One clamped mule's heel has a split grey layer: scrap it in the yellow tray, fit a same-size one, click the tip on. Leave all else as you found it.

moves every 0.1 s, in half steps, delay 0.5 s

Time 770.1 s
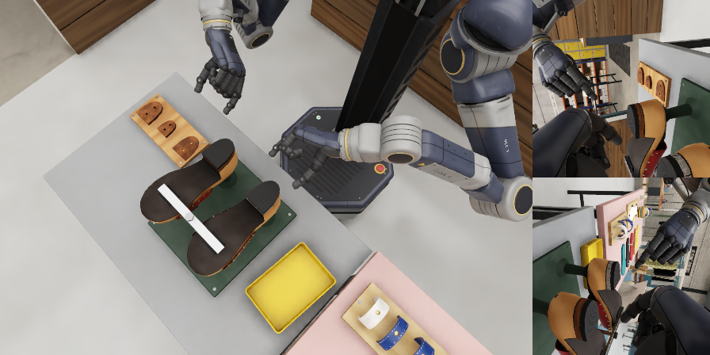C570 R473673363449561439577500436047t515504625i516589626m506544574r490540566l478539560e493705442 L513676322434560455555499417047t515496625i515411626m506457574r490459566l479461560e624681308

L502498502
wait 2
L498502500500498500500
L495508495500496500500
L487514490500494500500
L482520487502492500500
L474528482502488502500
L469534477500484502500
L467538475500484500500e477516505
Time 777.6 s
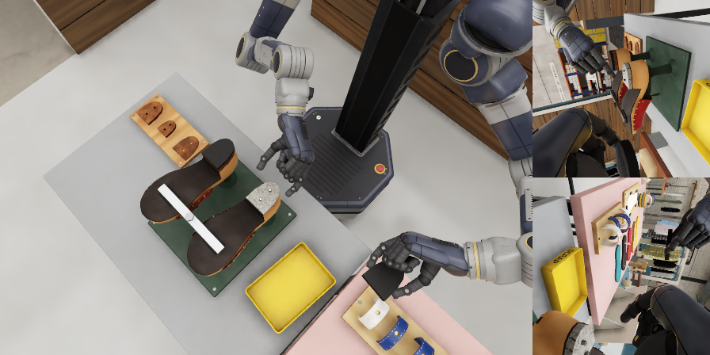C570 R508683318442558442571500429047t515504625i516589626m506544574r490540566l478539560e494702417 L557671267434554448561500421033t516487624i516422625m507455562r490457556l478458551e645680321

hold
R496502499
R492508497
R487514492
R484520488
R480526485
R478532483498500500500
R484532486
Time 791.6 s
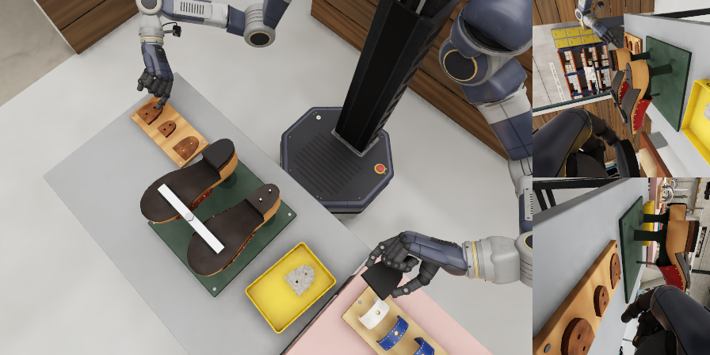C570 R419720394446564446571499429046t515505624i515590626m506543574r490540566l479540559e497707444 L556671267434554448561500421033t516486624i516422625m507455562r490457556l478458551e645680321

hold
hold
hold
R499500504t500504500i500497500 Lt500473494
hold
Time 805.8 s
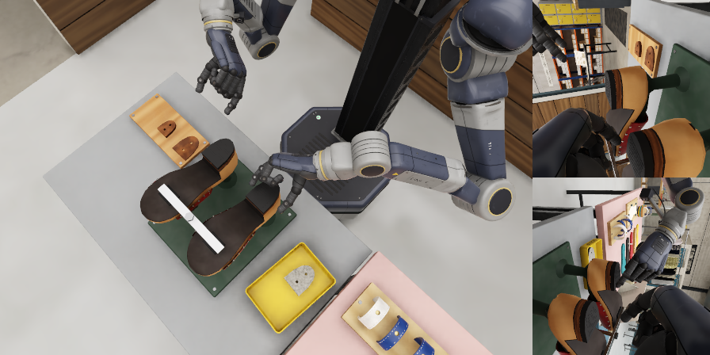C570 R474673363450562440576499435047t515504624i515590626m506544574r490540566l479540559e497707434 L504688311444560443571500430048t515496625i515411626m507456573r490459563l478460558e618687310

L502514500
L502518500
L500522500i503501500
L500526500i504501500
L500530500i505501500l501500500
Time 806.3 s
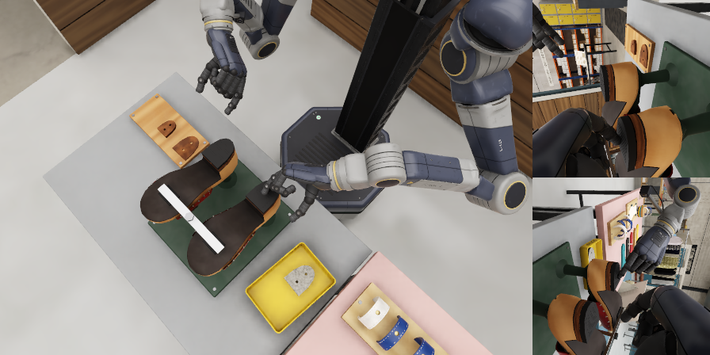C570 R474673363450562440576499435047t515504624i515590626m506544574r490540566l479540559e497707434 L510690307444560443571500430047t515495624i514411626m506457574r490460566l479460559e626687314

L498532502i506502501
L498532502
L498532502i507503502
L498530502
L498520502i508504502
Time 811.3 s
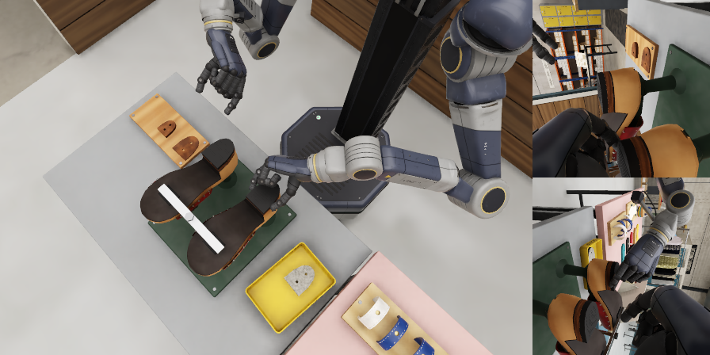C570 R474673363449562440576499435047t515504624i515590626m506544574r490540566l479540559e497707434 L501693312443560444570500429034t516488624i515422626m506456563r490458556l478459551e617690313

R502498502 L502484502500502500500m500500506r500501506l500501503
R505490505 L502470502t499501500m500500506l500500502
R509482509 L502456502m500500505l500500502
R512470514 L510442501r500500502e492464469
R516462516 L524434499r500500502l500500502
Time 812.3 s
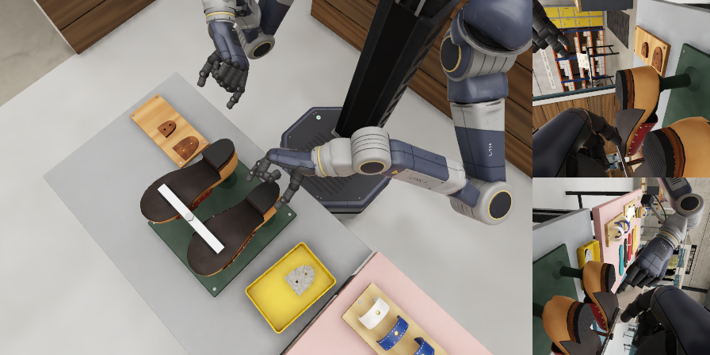C570 R476668364449562440576499435047t515504624i515590626m506544574r490540566l479540559e494705433 L502681312442560444570500428047t515496624i515411626m506457574r491460564l478460557e615684307

L543478494
L531484496
L520490499
L510494499
hold
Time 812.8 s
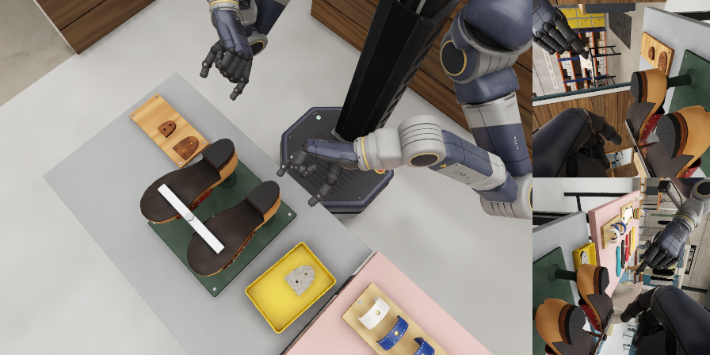C570 R478664366449562440576499435047t515504624i515590626m506544574r490540566l479540559e489702431 L520668309442560444570501428047t515496624i515411626m506457574r491460566l479461560e627678307

hold
hold
hold
hold
hold
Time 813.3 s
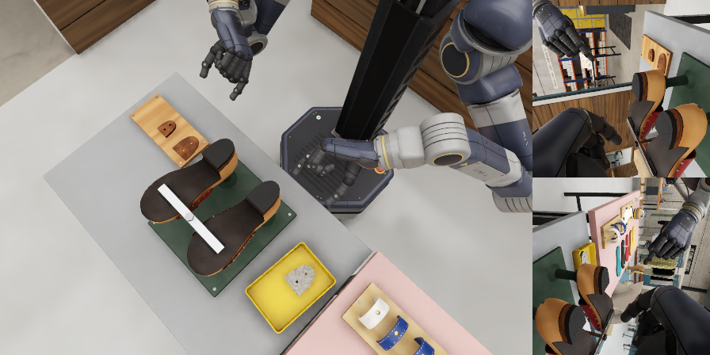C570 R477664366449562440576499435047t515504624i515590626m506544574r490540566l479540559e489702431 L526665308442560444570501428047t515496624i515411626m506457574r491460566l479461560e633677310

hold
hold
hold
hold
hold
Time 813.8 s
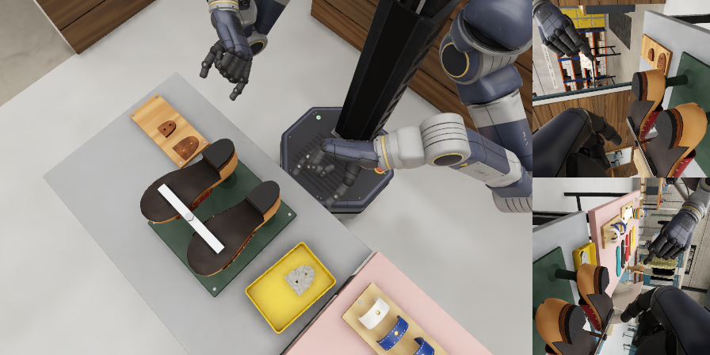C570 R477665366449562440576499435047t515504624i515590626m506544574r490540566l479540559e489702431 L526665308442560444570500428047t515496624i515411626m506457574r491460566l479461560e633677310

hold
hold
hold
hold
hold
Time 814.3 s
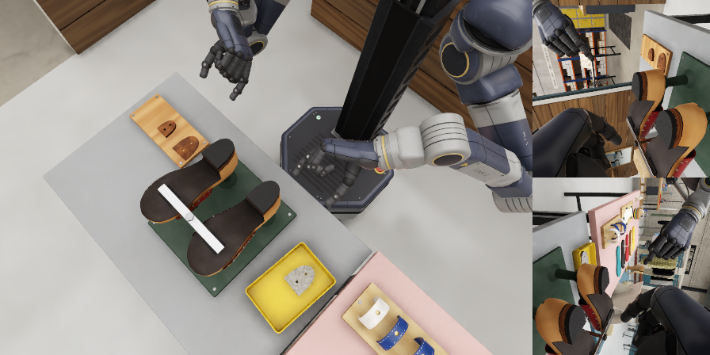C570 R477665366449562440576499435047t515504624i515590626m506544574r490540566l479540559e489702431 L526665308442560444570500428047t515496624i515411626m506457574r491460566l479461560e633677310

done
